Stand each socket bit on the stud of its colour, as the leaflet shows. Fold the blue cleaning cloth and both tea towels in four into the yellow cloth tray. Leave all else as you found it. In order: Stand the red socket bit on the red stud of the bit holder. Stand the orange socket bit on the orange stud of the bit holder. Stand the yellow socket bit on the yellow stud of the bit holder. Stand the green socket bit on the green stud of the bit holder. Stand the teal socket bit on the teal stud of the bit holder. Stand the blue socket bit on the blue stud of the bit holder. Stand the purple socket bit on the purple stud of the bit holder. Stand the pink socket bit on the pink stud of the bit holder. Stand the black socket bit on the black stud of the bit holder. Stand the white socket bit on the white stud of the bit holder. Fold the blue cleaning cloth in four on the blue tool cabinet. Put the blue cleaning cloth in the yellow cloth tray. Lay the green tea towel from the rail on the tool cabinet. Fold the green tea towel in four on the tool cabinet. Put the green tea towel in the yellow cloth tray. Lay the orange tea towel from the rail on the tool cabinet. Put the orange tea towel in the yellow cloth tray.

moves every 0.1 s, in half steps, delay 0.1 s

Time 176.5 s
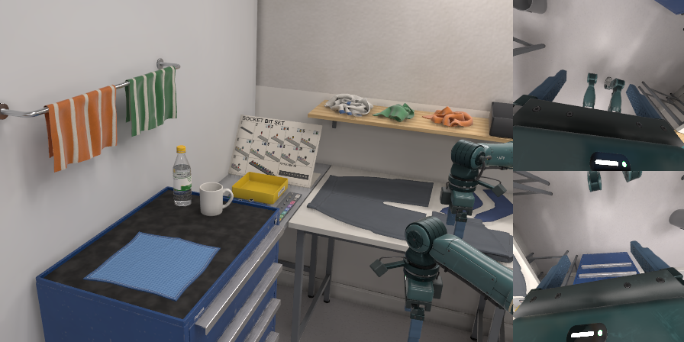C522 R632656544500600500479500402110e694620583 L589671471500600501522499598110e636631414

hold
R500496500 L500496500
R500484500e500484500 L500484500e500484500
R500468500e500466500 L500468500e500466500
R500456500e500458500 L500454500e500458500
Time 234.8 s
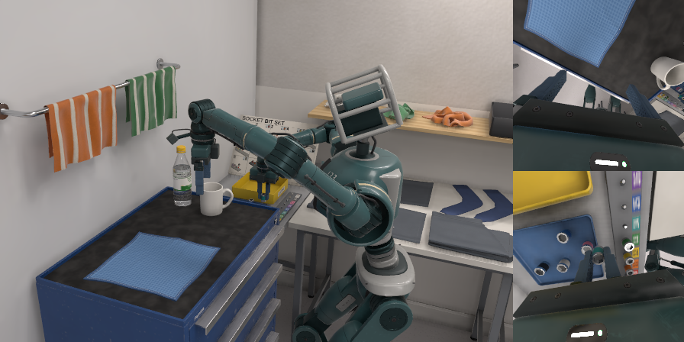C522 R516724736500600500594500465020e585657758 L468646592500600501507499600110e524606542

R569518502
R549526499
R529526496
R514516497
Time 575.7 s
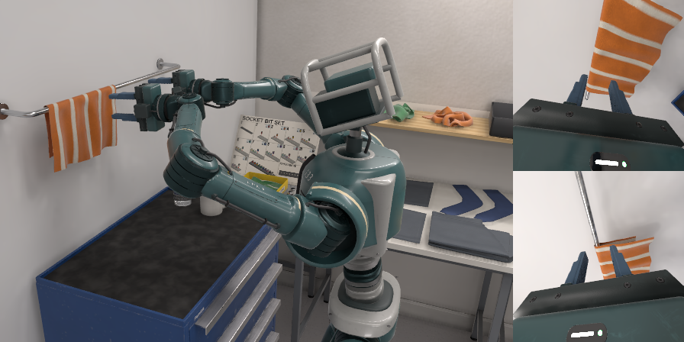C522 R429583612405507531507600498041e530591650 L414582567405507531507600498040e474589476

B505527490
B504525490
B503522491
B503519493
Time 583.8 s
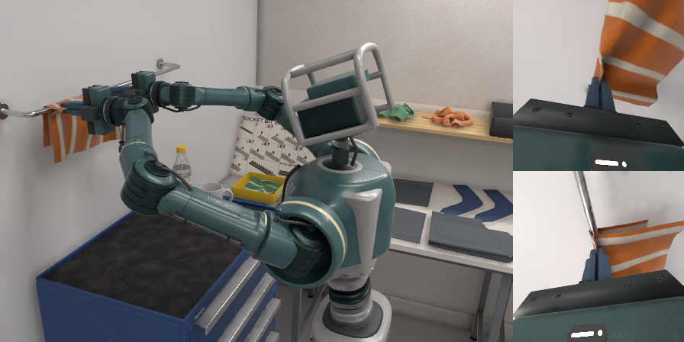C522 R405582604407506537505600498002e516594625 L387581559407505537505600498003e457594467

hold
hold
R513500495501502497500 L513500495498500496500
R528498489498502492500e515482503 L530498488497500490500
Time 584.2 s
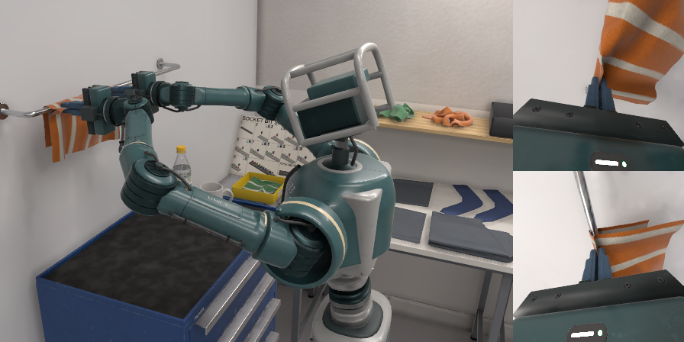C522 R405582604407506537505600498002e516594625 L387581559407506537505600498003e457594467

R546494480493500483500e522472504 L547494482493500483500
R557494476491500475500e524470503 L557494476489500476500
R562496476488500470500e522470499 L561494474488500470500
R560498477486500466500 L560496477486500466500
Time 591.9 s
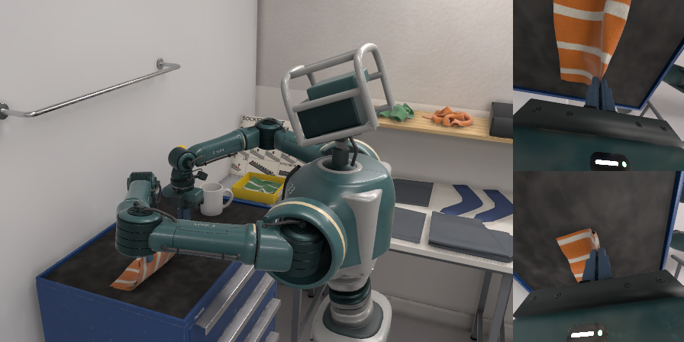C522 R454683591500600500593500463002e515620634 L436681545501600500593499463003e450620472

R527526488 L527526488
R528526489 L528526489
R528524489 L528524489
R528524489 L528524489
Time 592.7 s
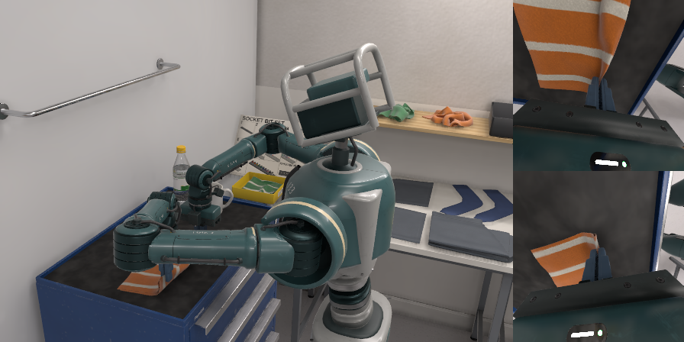C522 R467694586500600500593500463002e519625638 L449692540501600500593499463003e450624466

R524518489 L524516489
R519512492 L519512492
hold
R502502499 L502502499
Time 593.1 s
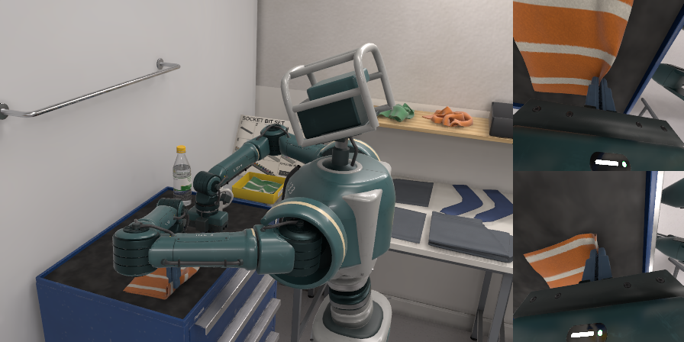C522 R472697584500600500593500463002e520627639 L454696538501600500593499463003e450626465

hold
hold
R505500497500500500509 L505500497500500500509
R512498496500500500525 L510500497501500502525
R515498494e504492503 L515498494
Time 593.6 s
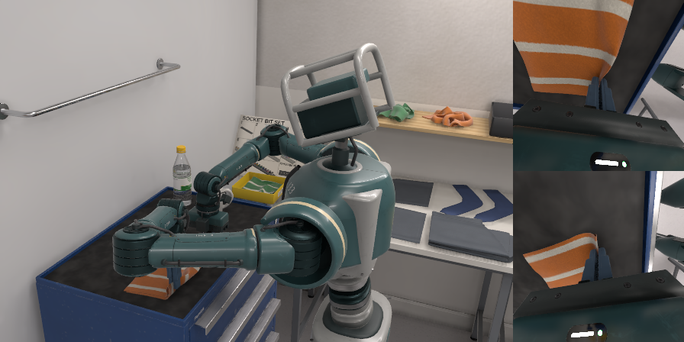C522 R472697583500600500593500463008e520627639 L454696538501600500593499463005e450626464

R519498492500500500522 L519498492500500500525
R519496492 L520496491500500500500
R520494494500500500505 L520496491500500500508
R520490494 L517490493
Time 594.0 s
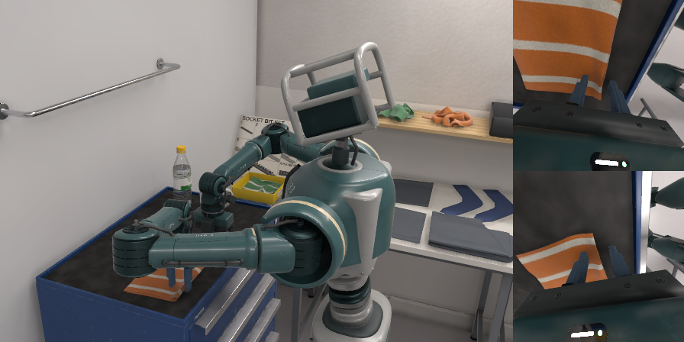C522 R476697582500600500593500463039e521626640 L458695536500600500593500463039e450625463

R517488493 L515486494
R511484494 L512484496
R507480496 L507482496
R502478499 L502478499
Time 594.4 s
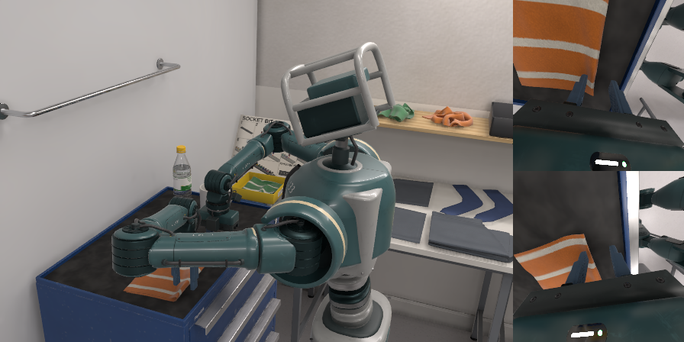C522 R480694580500600500593500463040e522624640 L461693535500600500593500463040e450624462

R500478500 L500476500
R500478500 L500478500
R500478500 L500480500
R500482500 L498482501
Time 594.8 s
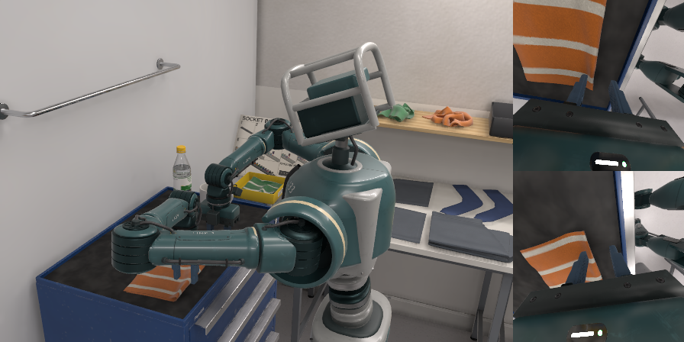C522 R480689580500600500593500463040e523622641 L462688535500600500593500463040e450622461

R498488501 L497484499
R493492499500494500500 L491482496501500502500
R486494494500484500503 L484476488502500504500
R479494491500474500500 L473466480501500506500
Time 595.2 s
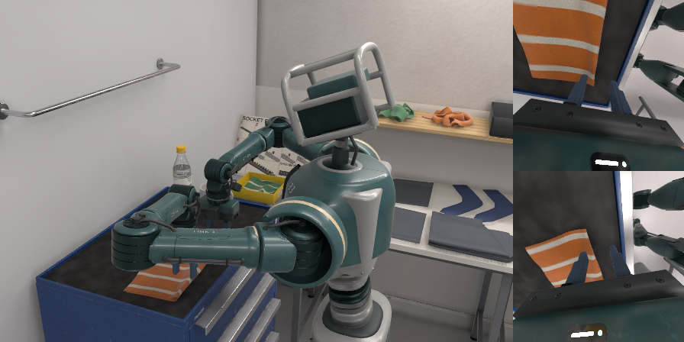C522 R479686580500600500593500464040e523621641 L461684534499600500593501463040e451620460

R474492489500468500500 L466456475502498508500
R471490488500466500500 L463450474504498507500
R473490487500464500500 L463450474504500507500
R471490488500464500500 L462450472502500508500
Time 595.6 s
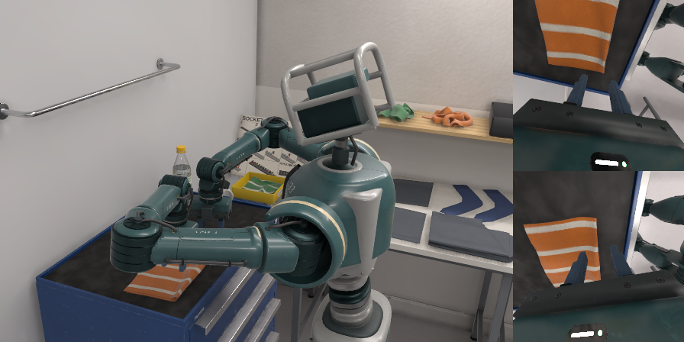C522 R474684578500600500599500486043e519620637 L454674529494600503593506464040e453616453

R471492488500466500503 L463450474502498508500
R473494487500466500500 L464448479502498508500e514476475
R475494488498466501500e484494483 L465446482502500508500e514474479
R475496488498464501500 L467442486505500513500
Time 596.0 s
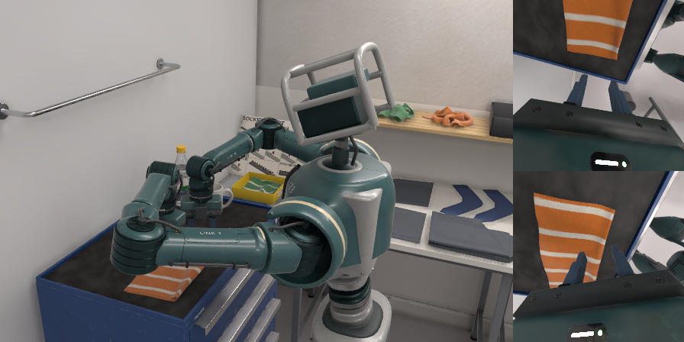C522 R467682575501600500599499514046e514620633 L446663524488599505593513464040e456611446

R478500489501464502500 L468436492509500520500
R482504487501464502500 L470432498509500525500
R483506489500466500500 L473432501509500525500
R483506489500466500500 L473430501509500525500
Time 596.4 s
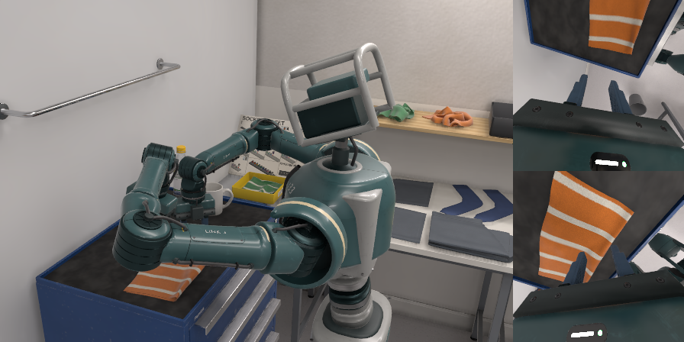C522 R463682573500600500591500540046e511620629 L439649522475596510590527465040e459607442

R483506489498464501500 L471430502510500522500
R483506489498464501500 L471428502510500522500
R483506489500466500500 L473428501509500525500
R482506487501466502500 L473428501509500525500e513476491
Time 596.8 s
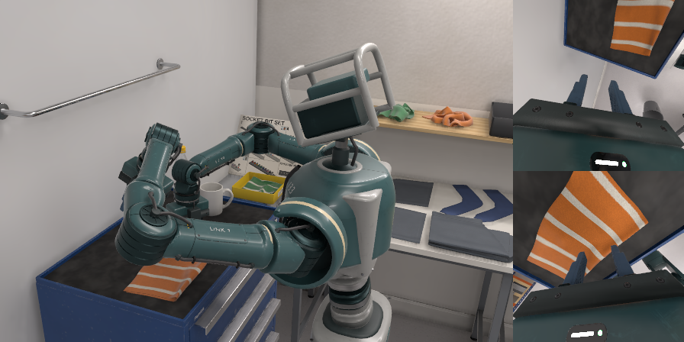C522 R459683570501600499577500564046e508622626 L433633522458589517583545468040e461602440

R482506487501464502500 L473428501508502523500
R483506489500464500500 L473428501509502525500
R483506489500466500500 L473428501511500524500
R483506489498466501500 L473428501511500524500
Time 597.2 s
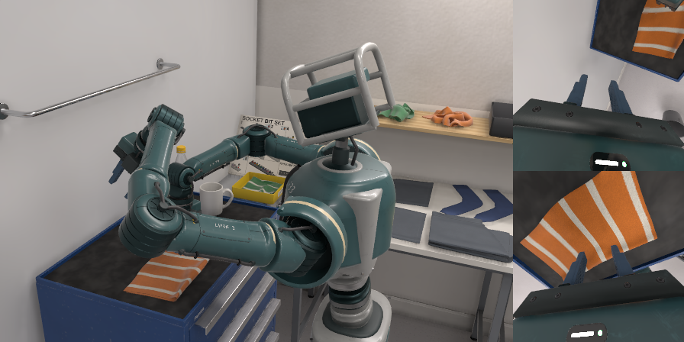C522 R455685568500600500557500582046e505623622 L427617522443579523573562471040e463598438

R483506489498466501500 L474430503508500523500
R486504491500472500500 L480442501508500519500
R492504493500480500500 L487460500505500513500
L491478500502500508500
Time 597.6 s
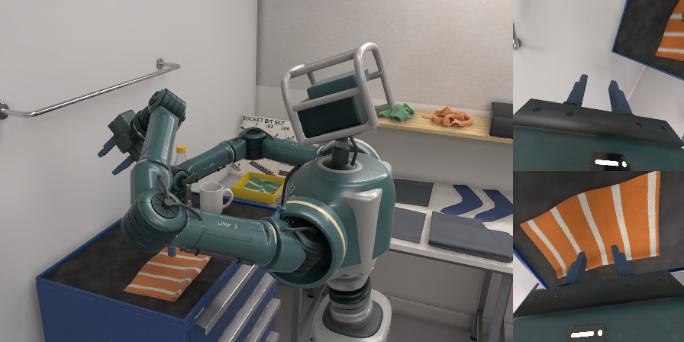C522 R451686565501600500535500594046e503624619 L422602522431567528562574475040e465596438

R499500498
L500500500
hold
hold
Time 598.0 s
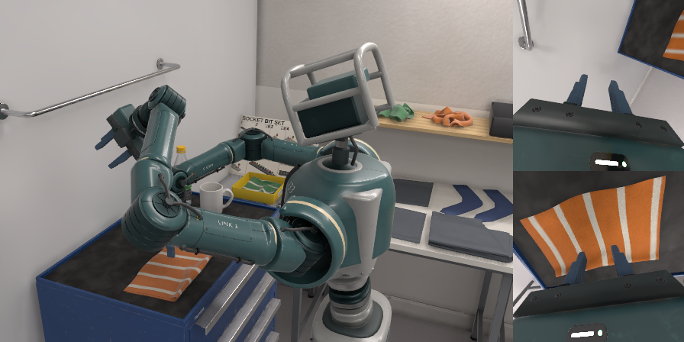C522 R451686565500600500531500595046e503624618 L421599522429564528559577476040e465595438

hold
R498506501500498500500
R494512501
R492520502
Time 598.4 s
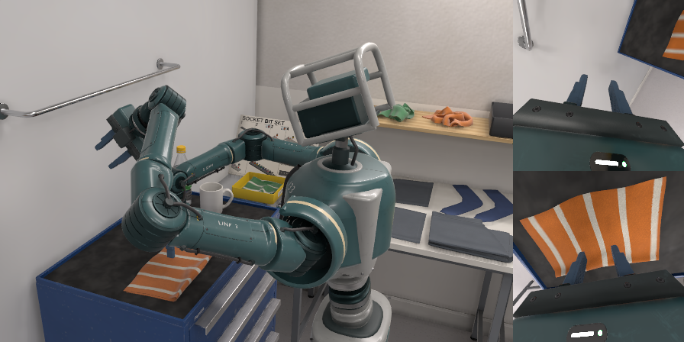C522 R450687565500600500531500595046e503624618 L421600522429564528559577476040e465595438

R492522502501500502500
R491524500501498502500
R491524500
R492526502
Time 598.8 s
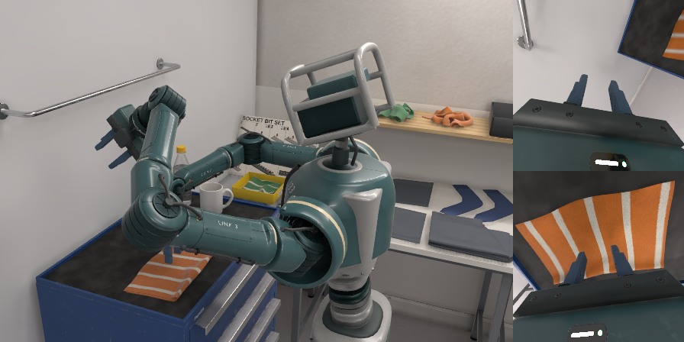C522 R449692565500600500530500595046e502627617 L421600522429564528559577476040e465595438

R494526501
R496526500
R497526499
R500520500
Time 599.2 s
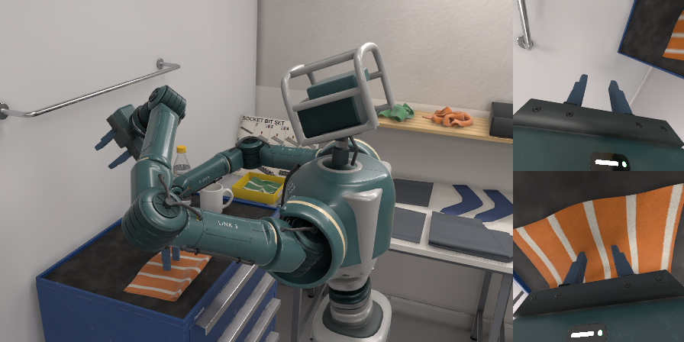C522 R447698565500600500530500595046e501630616 L421600522429564528559577476040e465595438

R500514500
hold
hold
hold
R500506500500500500497
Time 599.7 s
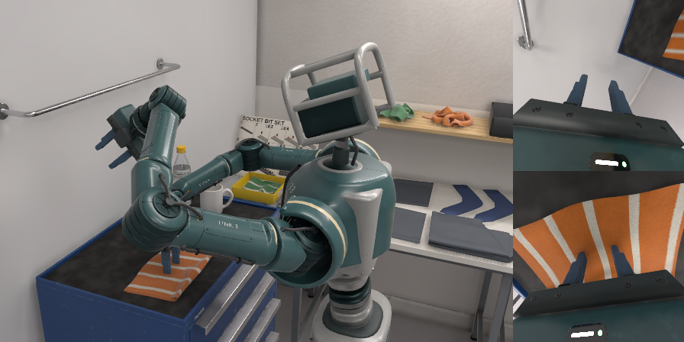C522 R447700565500600500530500595046e501631616 L421600522429564528559577476040e465595438

hold
hold
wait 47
R501506502500500500496
hold
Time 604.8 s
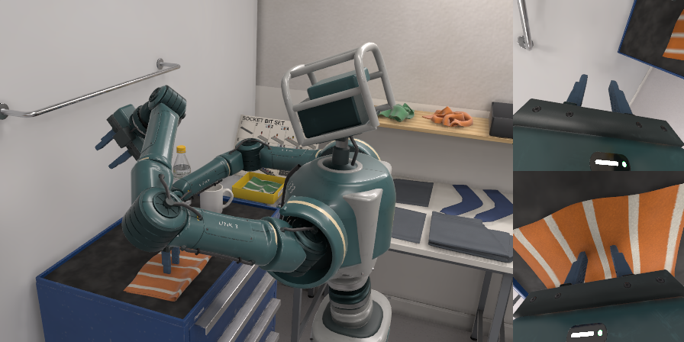C522 R447700565500600500530500595043e501631616 L421600522429564528559577476040e465595438

hold
R500506500
R500506500500500500497
hold
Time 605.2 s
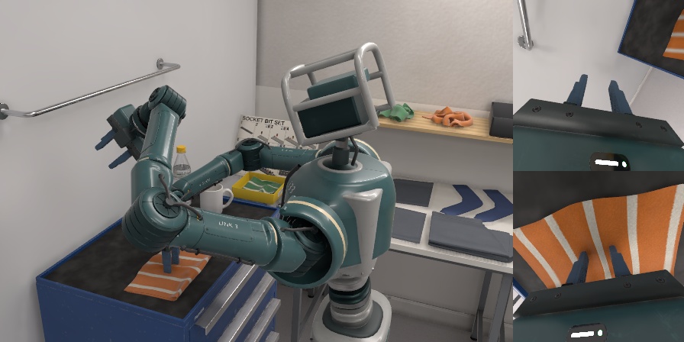C522 R447700565499600500530500595039e501631616 L421600522429564528559577476040e465595438

R500506500499500498497
hold
hold
R501506502500500500497
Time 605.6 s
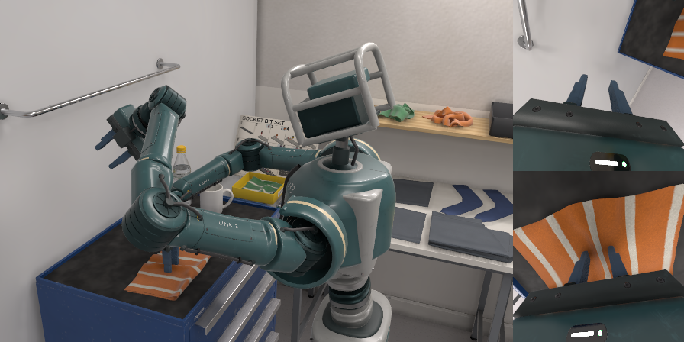C522 R447700565500600500530500596034e501631616 L421600522429564528559577476040e465595438

hold
hold
R501506502500500500497
hold
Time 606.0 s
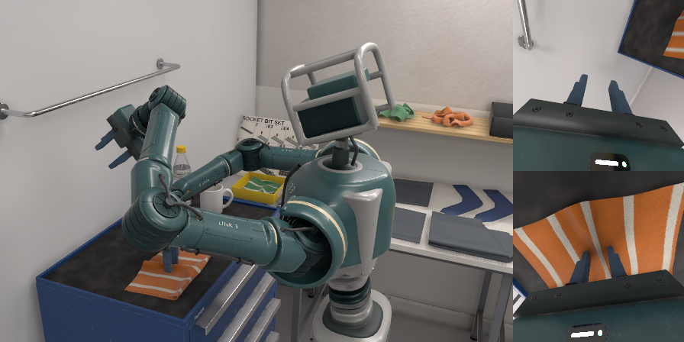C522 R447700565500600500529500596031e501631616 L421600522429564528559577476040e465595438

hold
R500506500500500500497
hold
R500506500502500499497
